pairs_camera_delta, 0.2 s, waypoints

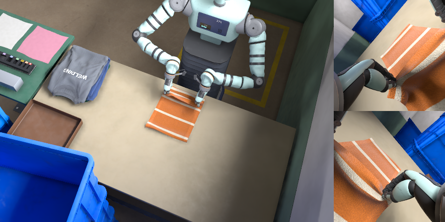R 6 -115 2095, -2 42 91, -38 84 -40, 0, tips 12 32 105, 18 40 104, 3 43 107. L 187 -48 2068, -3 42 91, 38 -84 40, 0, tips 12 -33 104, 18 -42 105, 1 -43 105. Base. Camera 2671, 5 -47 -88

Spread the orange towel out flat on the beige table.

R: position x=-5 y=+16 z=+9 rotation rx=+0.5 ry=+0.0 rz=+0.0 thumb thumb_x=+4 thumb_y=+32 thumb_z=-17 index index_x=-2 index_y=-16 index_z=-9 middle middle_x=+1 middle_y=-14 middle_z=-8 | L: position x=-5 y=+17 z=+8 rotation rx=+0.6 ry=+0.4 rz=-0.2 thumb thumb_x=+4 thumb_y=-29 thumb_z=-15 index index_x=-2 index_y=+20 index_z=-11 middle middle_x=+3 middle_y=+9 middle_z=-5
